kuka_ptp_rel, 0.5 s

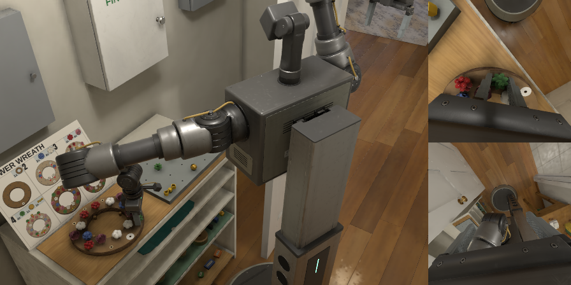R joints 158 -14 33 120 76 93 -162, 29 -372 1486, 2 11 -99, -100 -7 -3, 110. L joints 84 78 -123 126 -57 -23 9, 285 458 889, 0 0 -100, -85 53 0, 33. Torso joints 841. Base. Camera -736 764 2031, 67 -42 -62, -55 -83 -3

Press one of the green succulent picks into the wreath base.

R: PTP_REL {A1 -0.04, A2 0.10, A3 -0.10, A4 0.00, A5 -0.01, A6 -0.04, A7 -0.14}
L: PTP_REL {A1 -0.03, A2 0.06, A3 0.00, A4 0.07, A5 0.07, A6 -0.10, A7 -0.03}
L: GRIP(48.2)
